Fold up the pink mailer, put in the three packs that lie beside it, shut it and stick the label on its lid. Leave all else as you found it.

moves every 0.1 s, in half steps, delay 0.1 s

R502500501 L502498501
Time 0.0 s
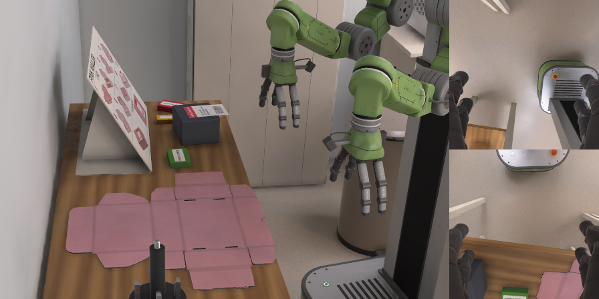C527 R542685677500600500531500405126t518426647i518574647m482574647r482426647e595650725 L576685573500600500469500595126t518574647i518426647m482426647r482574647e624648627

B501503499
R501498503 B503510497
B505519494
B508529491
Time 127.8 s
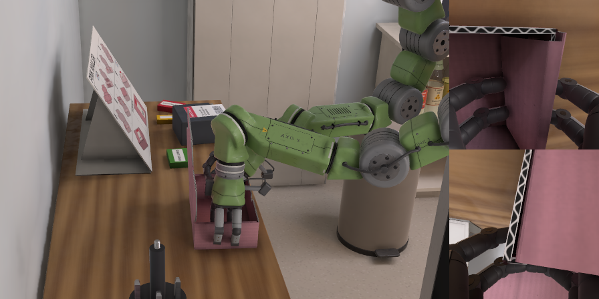C527 R496705616420560497517517403006t519488633i518509626m482507628r482496628e613667656 L506714567494598483509483402030t519520630i518474631m482477630r482521630e585659563

L501498494504500501500t500493497i500513495m500514494r500486494
L503498495r500487494
L503498497502500499500t500495498m500511496r500487494
Lt500496498m500510496r500488494
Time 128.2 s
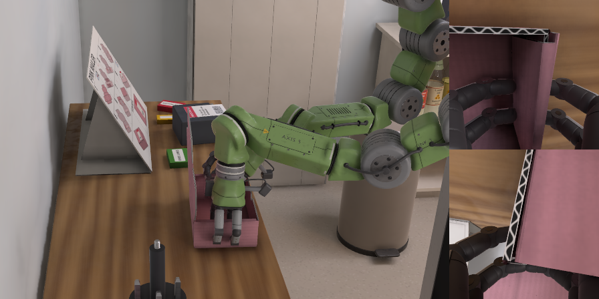C527 R496705616420560497517517403006t520488633i518509626m482507628r482496628e613667656 L506713566494599485509485401014t519515627i518485627m482486627r482515628e585659562

Li500507497m500510496
Lt500496498m500510495r500489494
Lr500489495
L501500502t500491497i500511496m500515493r500483492
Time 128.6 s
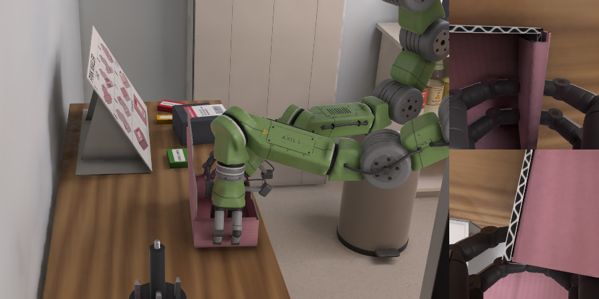C527 R496705616420560497517517403006t520488633i518509626m482507628r482496628e613667656 L506713566495599486509486401007t519513626i518489626m482490627r482512626e585659562

Lt500491497r500482492
Lt499491497i500512495m500516491r500481491
Lt499490495i500513493m500517489r500480489
L501500502500502502500t500493496i500510494m500514491r500485491
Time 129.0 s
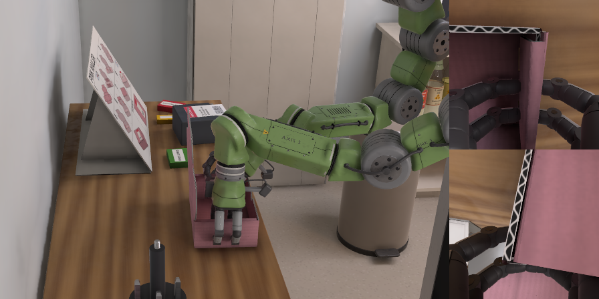C527 R496705616420560497517517403006t520488633i518509626m482507628r482496628e613667656 L506713566495599486509486401005t519511628i518489628m482490629r482511628e585659561

L501498502503502503500t500498498i500504498m500505497r500495497
L500496502506502508500t501501500i500500499m500500499r500501500
L500490502508502520500t500502500i500499500m500499500
L497482503508502537500t501502500i500498500m500498500r500502500
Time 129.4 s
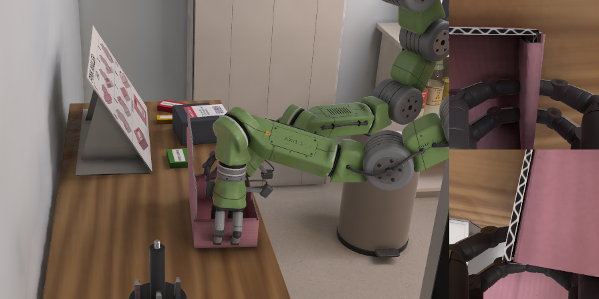C527 R496705616420560497517517403006t520488633i518509626m482507628r482496628e613667656 L506713566492599489509489401006t518511628i518489628m482490629r482512629e587660561

L496474501506504555500t500502500i500497500m500497500r500501499
L494468501505504567500i500498500m500498500r500501499
L494470499502502570500t500501499i500499500
L492474498499500566500r500500499
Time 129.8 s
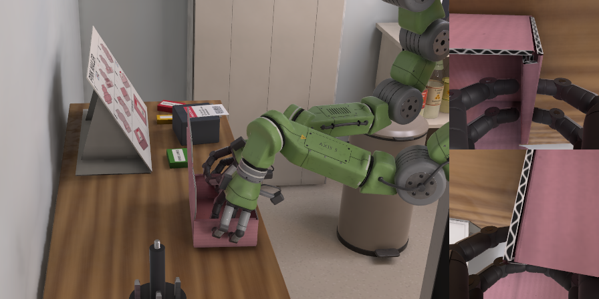C527 R496705616420560497517517403006t520488633i518509626m482507628r482496628e613667656 L504708566457590494509498400012t519514628i518487628m482487629r482514629e605667558

L494480499498500555500
Ri501484491 L496488501496500544500t500501501i500499501m500498501r500501501
L498494501496500526500t500501502i500498502m500497501r500502502
Li500497502
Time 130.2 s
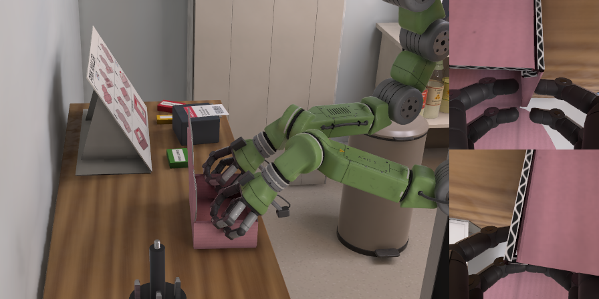C527 R496705616420560497517517403006t520488633i518509626m482507628r482496628e613667656 L502703566425566493509500400012t519515628i518486628m482487629r482514628e623671555

Ri501484491 Lt499501502m500498501
Ri501484491 Li500498501r500501501
Ri501484491 Lm500499501
Ri502484491
Ri502484491 L500500500500500502500t500495500i500504500m500505500r500495500
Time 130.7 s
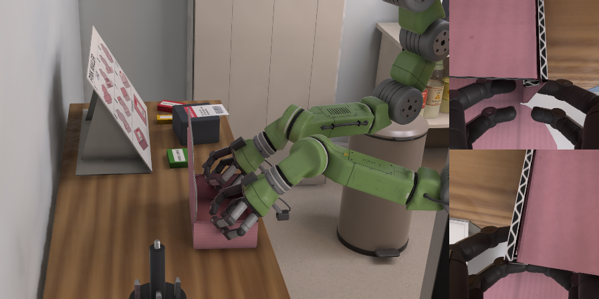C527 R496705616420560497517517403006t520488633i518509626m482507628r482496628e613667656 L501703566423563493509500400017t518516630i518483630m482484630r482516630e625671554

Ri502484491 L500500498m500505500
Rt498520484i502484491 L500500498501500502500t500495500i500505500m500505500r500495500
Ri502484491 L500502500501500502500t500502500i500505500m500505500r500495500
Ri502484491r500516487 L502504500i500505500m500505500r500495500
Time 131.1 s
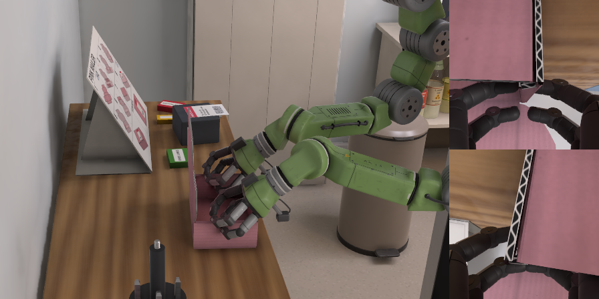C527 R496705616420560497517517403006t519488633i518509626m482507628r482496628e613667656 L501703565422562493509500400009t518512631i518487630m482488631r482512631e625671554

Rt501521483i502484491r500516488 L502504500i500505500m500505500r500495500
Ri502484491 L500506500i500499500m500505500r500495500
Ri502484491 L500508500t500498500i500502499m500501499r500499499
Ri502484491 L500512500t500496498i500505497m500504497r500496497
